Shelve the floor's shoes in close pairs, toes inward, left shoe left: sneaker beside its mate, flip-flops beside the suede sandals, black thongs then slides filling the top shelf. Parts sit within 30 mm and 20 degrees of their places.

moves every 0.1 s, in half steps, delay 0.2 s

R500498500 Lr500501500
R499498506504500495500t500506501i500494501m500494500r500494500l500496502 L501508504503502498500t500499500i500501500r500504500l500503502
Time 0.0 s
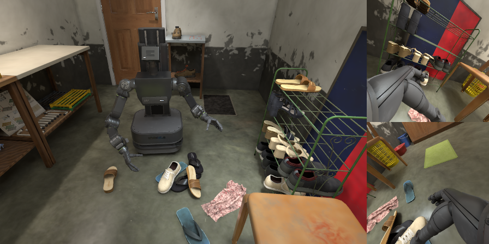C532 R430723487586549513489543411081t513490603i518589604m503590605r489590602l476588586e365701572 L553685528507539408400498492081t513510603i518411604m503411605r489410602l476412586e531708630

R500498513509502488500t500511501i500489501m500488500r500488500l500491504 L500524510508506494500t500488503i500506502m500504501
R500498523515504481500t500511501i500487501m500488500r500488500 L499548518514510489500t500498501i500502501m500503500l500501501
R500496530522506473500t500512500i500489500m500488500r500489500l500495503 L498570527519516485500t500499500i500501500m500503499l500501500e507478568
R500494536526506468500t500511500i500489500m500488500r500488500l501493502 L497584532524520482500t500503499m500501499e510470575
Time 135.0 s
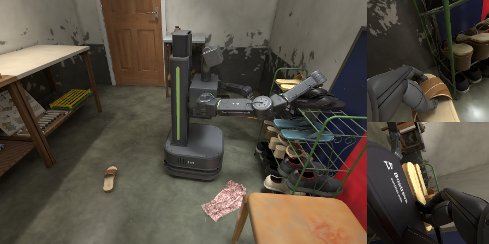C532 R682609522553579532494466594003t512533604i518548605m504548605r489545603l477545592e599614471 L648700606490594469401492507030t514481604i517435605m503442604r490441602l477431591e575662675

Rt499497500i500503500m500503500r500504500l500504500 L464572513500474503500
Rt500488500i500509500m500509500r500512500l500511500 L467558510501478502500
Rt501482499i500512500m500512500l500515500 L472544506501484502500
Rt502481499i500508500m500508500r500508499 L482526503501490502500
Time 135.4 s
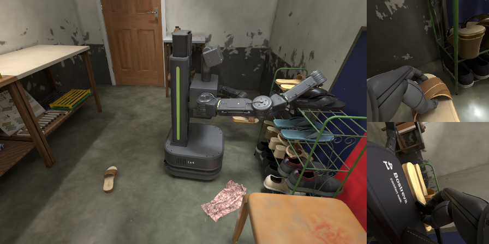C532 R682609522552579532494466594007t511531604i518551605m504551605r490548603l477548592e599614471 L643714609494594467401490491030t514481604i517435605m503442604r490441602l477431591e569666675

R498498497t503483500i500504500r500506500l500507500
R488488491t504486500m499501500
R479474486t505488501r500503500
R469458483t505491501e482482481
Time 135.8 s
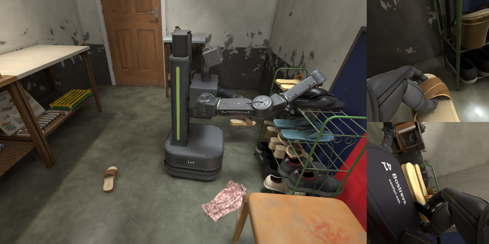C532 R682608522553579532494466594030t510519602i518561605m504561605r489559602l477562592e599614471 L639720610496594467402490483030t514481604i517435605m503442604r490441602l477431591e565669674

R464446483t502501501e480472480
R456438486t499508501
R456434489t498502501i500507500m500507500r500507500l500508500
R459442493t498494500i500513500m500513500r500513500l501511500
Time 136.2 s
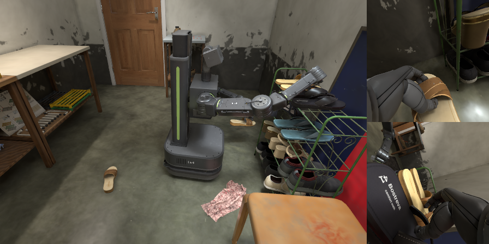C532 R678603520553579532494466594042t515508604i518561605m503562605r489562602l476563592e596611468 L639720609496594467402489483030t514481604i517435605m503442604r490441602l477431591e565669674

R466452496t499486500i500517500m500517500r500515500l501513498
R478470497t499483500i500518500m500517500r500515500l501512496
Rt500488500i500511500m500512500r500511500
Ri500505500r500508500
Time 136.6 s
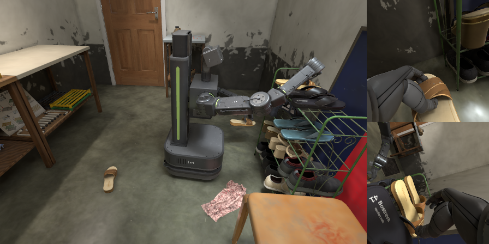C532 R671593518553579532494466594056t513505604i518574605m503574605r489574602l477575592e593606466 L639720610496594467402489483030t514481604i517435605m503442604r490441602l477431591e565669674

Rl499505498
hold
hold
B496500496
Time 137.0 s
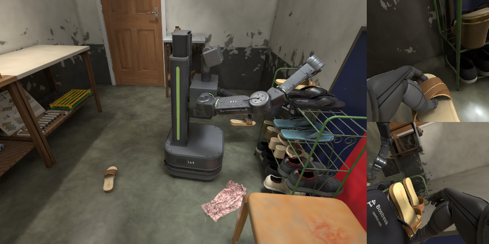C532 R670591518552579532494466594080t513493604i518586605m503585605r489586602l477582589e593605466 L639720610496594467402489483030t514481604i517435605m503442604r490441602l477431591e565669674

B488499488
B479499480
B471498472
B463498465
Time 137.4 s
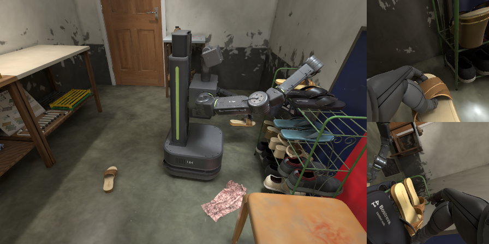C532 R667591516553579531496466594079t513493604i518585606m503586605r489586602l477585587e589605465 L638720608495594467402489485030t514481604i517435605m503442604r490441602l477431591e565669674

B456498458
B449498452
B444498446
B439498441
